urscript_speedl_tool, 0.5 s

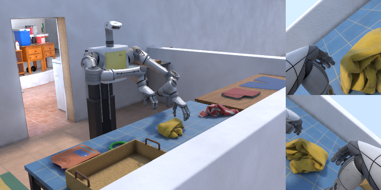R 35 618 1842, 0 100 0, 71 0 -70, 69, tips 12 9 134, 25 93 136, 6 94 135, -11 94 131. L 249 733 1919, 0 100 0, -71 0 70, 84, tips 11 -1 133, 25 -101 136, 7 -102 135, -11 -102 131. Base. Camera 810, -1 28 96, 100 3 0

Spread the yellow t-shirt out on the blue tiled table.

speedl(in_tool([0.000, 0.000, 0.000, 0.00, 0.00, 0.00]), a=5) # right
rq_move(86) # right
set_thumb([0.000, 0.000, 0.000]) # right
set_index([0.000, 0.000, 0.000]) # right
set_middle([0.000, 0.000, 0.000]) # right
set_ring([0.000, 0.000, 0.000]) # right
speedl(in_tool([0.009, 0.001, 0.088, -0.01, 0.00, 0.00]), a=5) # left
rq_move(47) # left
set_thumb([0.000, 0.000, 0.000]) # left
set_index([0.000, 0.000, 0.000]) # left
set_middle([0.000, 0.000, 0.000]) # left
set_ring([0.000, 0.000, 0.000]) # left
set_base([0.000, 0.000, 0.000])
